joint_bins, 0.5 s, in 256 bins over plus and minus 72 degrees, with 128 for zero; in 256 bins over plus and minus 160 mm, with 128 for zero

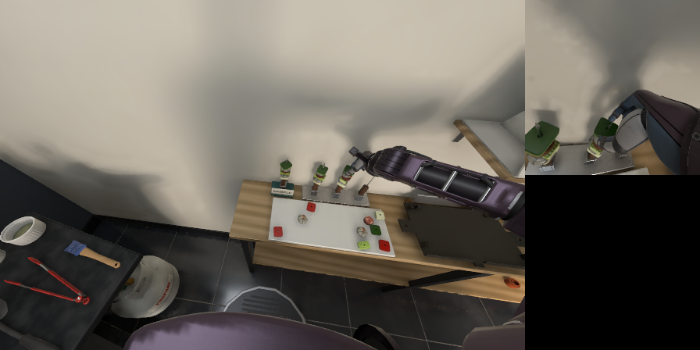R joints 85 60 -103 107 39 -54 105, 558 -239 183, 19 28 -94, 87 -50 2, 17, tips 13 17 105, 13 56 106, 5 37 57, -8 35 51, -18 34 46. Torso joints 775. Base. Head 8 52. Camera 126 8 650, 61 9 -79, 14 -99 0

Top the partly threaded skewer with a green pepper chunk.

127 127 127 127 126 130 130 8 128 128 128 128 129 128 128 128 128 128 128 128 128 128 128 128 128 128 128 128 128
